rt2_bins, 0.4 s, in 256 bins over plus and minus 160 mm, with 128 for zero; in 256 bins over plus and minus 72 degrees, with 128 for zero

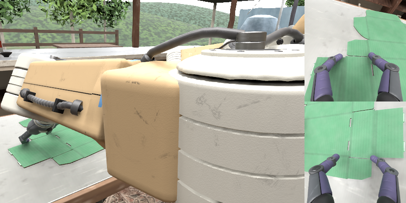R 639 -35 829, 42 31 -85, 20 -95 -25, 80, tips 0 -49 146, 0 47 147. L 730 286 823, 76 2 -65, 19 -96 19, 66, tips 0 42 146, 0 -41 147. Base. Camera -26 405 1183, 73 -60 -32, -62 -78 4

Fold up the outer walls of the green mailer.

0 129 127 127 128 128 128 96 128 128 128 128 129 129 129 127 127 128 128 128 119 128 128 128 128 127 128 122 131 128
